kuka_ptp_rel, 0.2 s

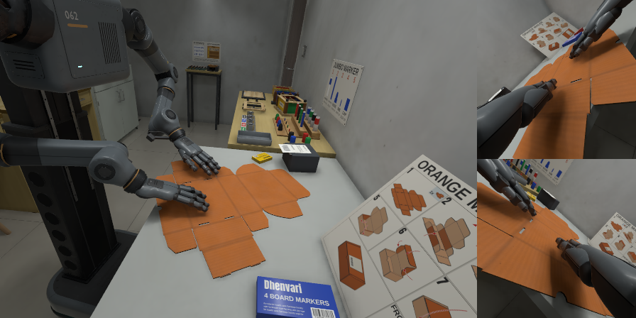R joints -31 15 -29 120 -3 -39 4, 389 -128 782, 17 7 -98, 91 36 18, 26, tips 58 103 74, 33 143 96, 6 148 107, -22 144 97. L joints 3 55 -72 119 -33 -50 84, 360 93 784, 17 -6 -98, -94 29 -17, 28, tips 58 -103 74, 33 -143 96, 6 -152 102, -22 -143 99. Torso joints 714. Base. Camera 651 -603 1249, -15 87 -47, 97 21 8

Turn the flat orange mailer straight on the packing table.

R: PTP_REL {A1 4.59, A2 5.74, A3 2.92, A4 1.39, A5 8.74, A6 -3.02, A7 -1.11}
R: GRIP(24.7)
R: SET_index({index_x -0.1, index_y 1.4, index_z -1.1})
R: SET_middle({middle_x 0.0, middle_y 2.7, middle_z -1.6})
R: SET_ring({ring_x 0.2, ring_y -0.4, ring_z -1.2})
L: PTP_REL {A1 -3.04, A2 -0.62, A3 -0.53, A4 3.70, A5 -2.81, A6 -7.11, A7 2.40}
L: GRIP(27.4)
L: SET_middle({middle_x 0.0, middle_y -1.5, middle_z -0.7})
L: SET_ring({ring_x 0.2, ring_y -1.9, ring_z -1.6})
SET_torso({t1 1.3})
